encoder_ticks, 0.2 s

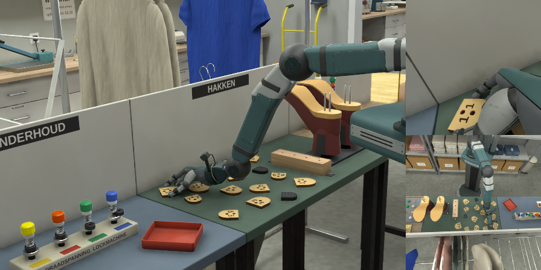R joints -41 85 71 -43 71, 592 506 812, 13 86 -50, 99 -14 0, 40, tips 15 10 124, 15 84 125, 7 44 69. Torso joints 738. Base. Camera -924 1005 1440, 89 -36 -28, -39 -92 -4
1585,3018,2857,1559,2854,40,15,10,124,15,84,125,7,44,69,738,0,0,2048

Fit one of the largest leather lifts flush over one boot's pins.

1585,3016,2859,1560,2856,25,15,15,124,15,80,125,7,44,69,738,0,0,2048
